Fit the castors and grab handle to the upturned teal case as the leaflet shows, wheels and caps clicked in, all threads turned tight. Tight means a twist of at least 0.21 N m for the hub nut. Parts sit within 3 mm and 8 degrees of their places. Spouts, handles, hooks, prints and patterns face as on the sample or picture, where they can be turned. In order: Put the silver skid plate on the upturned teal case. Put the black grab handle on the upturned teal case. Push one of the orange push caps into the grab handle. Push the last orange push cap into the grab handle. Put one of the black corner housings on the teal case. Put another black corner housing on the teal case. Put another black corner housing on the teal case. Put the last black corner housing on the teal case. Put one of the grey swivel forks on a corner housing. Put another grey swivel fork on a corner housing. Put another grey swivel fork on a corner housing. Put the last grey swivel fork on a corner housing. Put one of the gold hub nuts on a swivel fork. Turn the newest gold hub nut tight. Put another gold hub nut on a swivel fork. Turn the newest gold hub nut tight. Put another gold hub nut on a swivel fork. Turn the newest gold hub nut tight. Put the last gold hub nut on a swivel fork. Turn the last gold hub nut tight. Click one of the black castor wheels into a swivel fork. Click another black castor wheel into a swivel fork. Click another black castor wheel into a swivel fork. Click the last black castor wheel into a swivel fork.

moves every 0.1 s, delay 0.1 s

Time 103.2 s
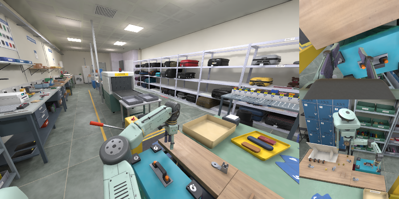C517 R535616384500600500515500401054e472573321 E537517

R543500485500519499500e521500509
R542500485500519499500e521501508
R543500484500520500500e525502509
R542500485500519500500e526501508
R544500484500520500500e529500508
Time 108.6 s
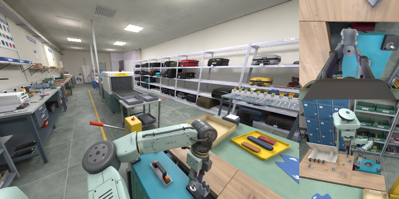C517 R549620331500600500415499447033e462574316 E537517

hold
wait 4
R500504500500499500500
R500508500500498500500
R500510500499498501500
R500508500499499502500
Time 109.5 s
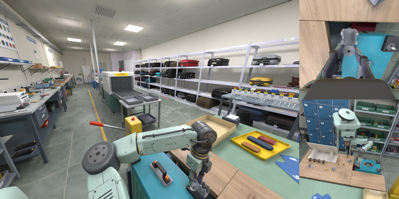C517 R549622331500600500416500445033e462575316 E537517

R501507501498500503500
R501507501498500503500e506497503
R501507501
R501506501
R500505500502500497500
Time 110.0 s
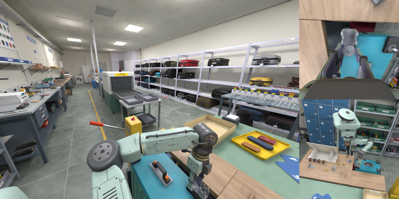C517 R549625332495600497417494445033e464575317 E537517

R499505500503500495500
R499505500
R500505500
R500504500500500500500
hold
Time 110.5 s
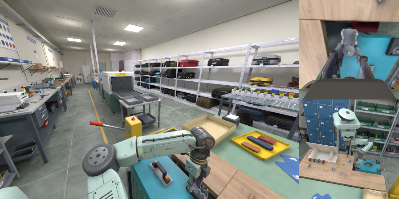C517 R549628332500600500417499445033e461578316 E537517

hold
R500500500
R500500500500500500512
hold
hold
hold
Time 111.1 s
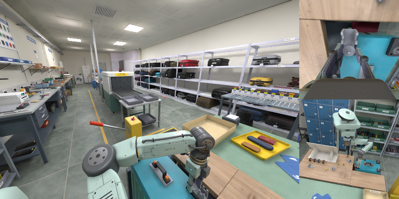C517 R549628332500600500417500445038e461578316 E537517

hold
hold
R501487500
R501473499500500500509
R505462496e506478499
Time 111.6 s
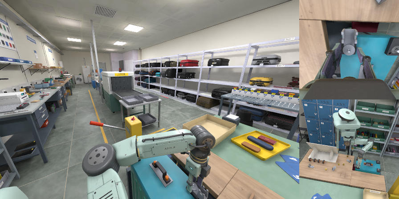C517 R549625331500600500417500445045e461577316 E537517

R510463490
R523475478
R534490467e528485512
R540499461e535486514
R540500461e538486513
